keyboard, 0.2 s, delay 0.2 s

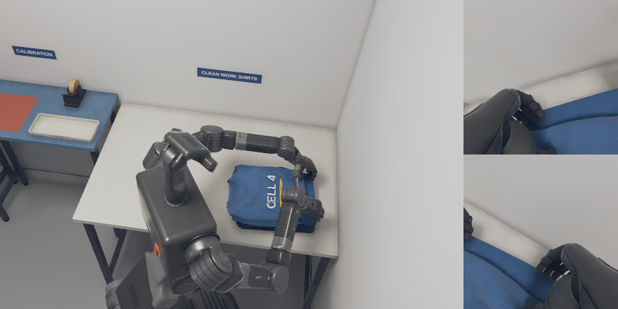R 368 1553 1041, -7 95 29, 100 8 -2, 49, tips 15 15 124, 21 79 126, 4 79 125, -13 81 122, -27 81 109. L 371 1567 1207, -2 99 -13, -97 -5 -24, 50, tips 15 -13 125, 21 -78 125, 4 -79 125, -13 -79 121, -27 -81 110. Base. Camera 2444, 3 76 65, 100 -4 0

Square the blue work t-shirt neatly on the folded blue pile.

R> a5 r2 x1 thumb 0 1 0 L> a2 x18 thumb 0 0 -1 index 0 2 0 middle 0 1 0 ring 0 3 0 little 0 2 0
